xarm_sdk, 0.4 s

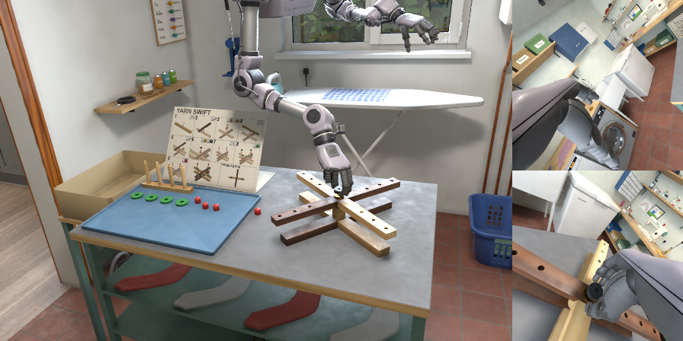R 412 -374 121, 0 -1 -100, 84 -55 1, 40, tips 15 19 124, 23 74 125, 5 74 125, -11 40 66, -27 38 60. L 418 317 436, 42 2 -91, -80 47 -36, 96, tips 15 12 123, 26 -105 124, 5 -106 125, -16 -106 122, -40 -102 103. Base. Camera 886 -1393 691, -56 72 -41, 81 58 -7
right.set_servo_cartesian([412.2, -374.2, 121.4, 179.6, 0.5, 56.7])
right.set_gripper_position(357)
right.move_thumb(14.9, 18.9, 124.1)
right.move_index(22.9, 74.3, 125.5)
right.move_middle(5.0, 74.3, 125.4)
right.move_ring(-11.3, 40.3, 65.7)
right.move_little(-27.1, 37.7, 59.7)
left.set_servo_cartesian([418.5, 317.4, 436.0, -158.2, 12.5, -115.6])
left.set_gripper_position(850)
left.move_thumb(15.0, 12.0, 123.1)
left.move_index(25.9, -105.4, 124.4)
left.move_middle(5.0, -106.2, 125.3)
left.move_ring(-16.1, -106.3, 121.7)
left.move_little(-39.7, -102.0, 103.2)
base.move(0.0, 0.0, 0.0)

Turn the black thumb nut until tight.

right.set_servo_cartesian([412.3, -375.6, 122.5, 179.2, 0.3, 104.5])
right.set_gripper_position(356)
right.move_thumb(14.9, 18.3, 124.2)
right.move_index(23.3, 74.8, 125.5)
right.move_middle(5.0, 74.1, 125.4)
right.move_ring(-11.5, 40.3, 65.8)
right.move_little(-27.1, 37.7, 59.8)
left.set_servo_cartesian([418.6, 317.5, 436.1, -158.2, 12.6, -115.6])
base.move(0.1, 0.1, 0.0)
